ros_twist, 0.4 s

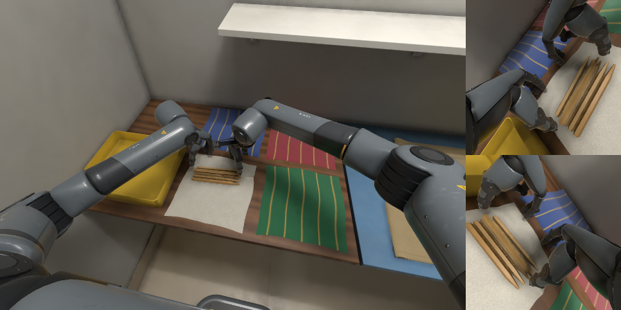R 570 90 43, -22 -9 -97, 90 36 -24, 74, tips 17 2 123, 28 93 125, 6 93 125, -13 41 67. L 571 224 43, -22 6 -97, -90 36 23, 74, tips 16 -2 124, 28 -92 125, 6 -92 125, -13 -41 67. Base. Head 11 50. Camera 126 15 627, 62 13 -77, 20 -98 0

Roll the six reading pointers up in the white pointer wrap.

right_twist: {linear: {x: -0.017, y: -0.020, z: 0.014}, angular: {x: 0.04, y: -0.14, z: -0.23}}
right_gripper: {position: 0.096}
right_thumb: {thumb_x: 0.000, thumb_y: -0.019, thumb_z: -0.002}
right_index: {index_x: 0.001, index_y: 0.018, index_z: -0.003}
right_middle: {middle_x: 0.000, middle_y: 0.019, middle_z: 0.000}
right_ring: {ring_x: 0.000, ring_y: 0.000, ring_z: 0.000}
left_twist: {linear: {x: -0.012, y: 0.014, z: 0.016}, angular: {x: -0.02, y: -0.12, z: 0.23}}
left_gripper: {position: 0.096}
left_thumb: {thumb_x: 0.002, thumb_y: 0.019, thumb_z: -0.003}
left_index: {index_x: 0.002, index_y: -0.019, index_z: -0.005}
left_middle: {middle_x: 0.000, middle_y: -0.021, middle_z: 0.000}
left_ring: {ring_x: 0.000, ring_y: 0.000, ring_z: 0.000}
cmd_vel: {linear: {x: 0.000, y: 0.000}, angular: {z: 0.000}}
head: {pan: 0.00, tilt: 0.00}
